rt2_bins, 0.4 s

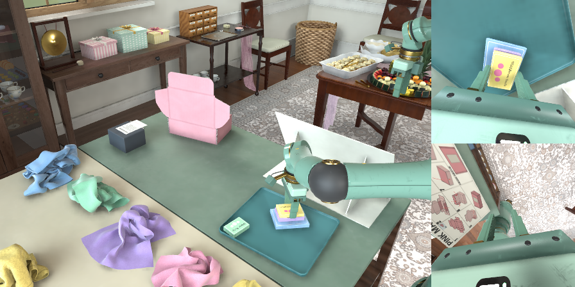R 450 -160 1126, -1 -1 -100, 0 -100 1, 34. L 493 317 830, 0 -1 -100, 83 -55 0, 53. Base. Camera -51 1092 1625, 66 -55 -52, -64 -77 1

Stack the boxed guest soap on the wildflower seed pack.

0 128 128 128 128 128 128 176 128 128 132 128 128 128 96 128 128 128
